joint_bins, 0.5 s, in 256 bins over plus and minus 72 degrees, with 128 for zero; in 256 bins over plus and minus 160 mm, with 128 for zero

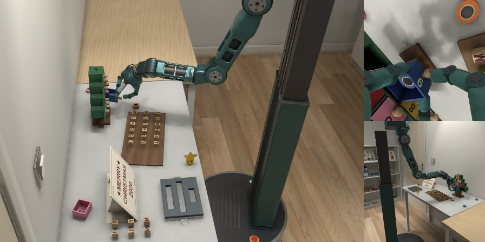R joints 3 14 79 -39 -45 -103, 608 -62 109, 49 5 -87, -54 81 -25, 42, tips 0 -34 152, 16 9 148, -31 18 152. Torso joints 783. Base. Camera 243 1410 1228, 4 -76 -64, -100 -9 4

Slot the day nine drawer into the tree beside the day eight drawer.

130 142 117 145 121 101 48 128 128 128 128 128 128 128 128 128 128 128 128 128
